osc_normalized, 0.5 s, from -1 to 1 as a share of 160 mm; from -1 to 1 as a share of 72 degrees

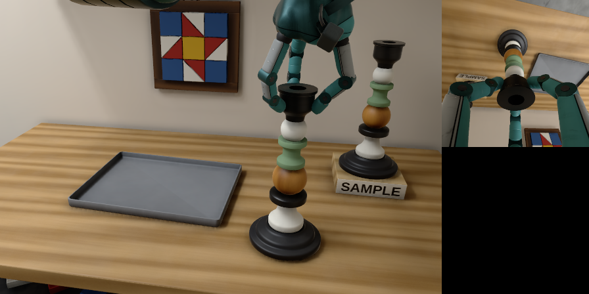R 665 -138 1091, 18 11 -98, 17 97 14, 42, tips 0 -29 151, 25 15 151, -25 15 152. Base. Camera 129 -210 1249, 87 30 -40, 33 -94 1

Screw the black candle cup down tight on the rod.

[0.001, 0.002, 0.000, 0.002, -0.001, -0.171, 0.63, 0.000, 0.000, 0.000, 0.000, 0.000, 0.000, 0.000, 0.000, 0.000, 0.000, 0.000, 0.000]
